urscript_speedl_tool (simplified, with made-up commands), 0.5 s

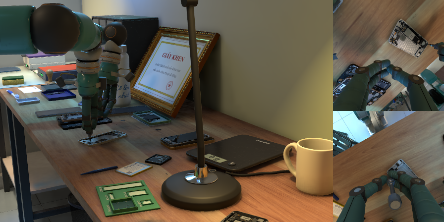R -214 331 1168, -7 99 7, -4 -8 100, 4, tips 0 -10 145, 12 8 146, -12 12 145. L -202 335 1324, -20 95 -24, -33 -29 -90, 0, tips 0 4 145, 12 -4 146, -12 -5 146. Base. Camera 391, -1 25 97, 100 2 0

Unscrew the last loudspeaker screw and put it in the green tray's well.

right: speedl(in_tool([-0.005, -0.001, 0.000, 0.12, 0.14, -1.70]), a=5)
right: rq_move(255)
right: set_thumb([0.000, 0.007, -0.003])
right: set_index([0.000, -0.006, -0.001])
right: set_middle([0.000, -0.005, -0.003])
left: speedl(in_tool([0.000, 0.000, 0.000, 0.00, 0.00, 0.00]), a=5)
left: rq_move(255)
left: set_thumb([0.000, 0.000, 0.000])
left: set_index([0.000, 0.000, 0.000])
left: set_middle([0.000, 0.000, 0.000])
set_base([0.000, 0.000, 0.000])
